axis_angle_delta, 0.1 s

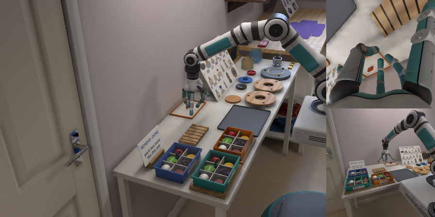R 668 98 118, -1 0 -100, 100 -1 -1, 23, tips 0 -19 147, 109 -35 133, 12 16 147, -11 15 146, -109 -35 133. Base. Camera -2 1631 988, 43 -77 -47, -89 -46 -6

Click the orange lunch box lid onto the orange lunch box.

position: 3.4 -4.9 -0.2; rotation: -0.70 -0.70 -0.14 0.4; gripper: 2.3; thumb: 0.0 0.0 0.0; index: 0.3 -0.1 -0.3; middle: 0.0 0.0 0.0; ring: 0.1 0.0 0.0; little: -0.4 -0.1 -0.4
